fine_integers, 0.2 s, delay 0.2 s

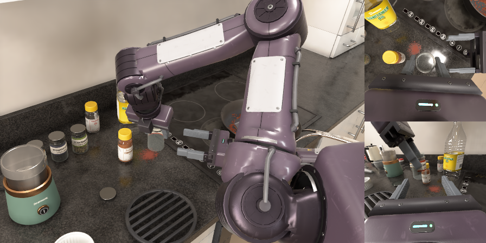R 484 317 1016, 17 98 -3, 99 -17 0, 81. L 481 398 1047, 44 -16 -88, -29 -96 2, 46. Camera -252 350 1600, 82 -2 -57, 3 -100 8
48367,31685,101587,-13561,-11380,-13197,8099,48105,39791,104663,29299,-4225,7268,4617

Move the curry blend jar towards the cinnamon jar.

47964,32323,101759,-13093,-11537,-12914,8098,48956,38216,105150,28806,-5903,7687,3619
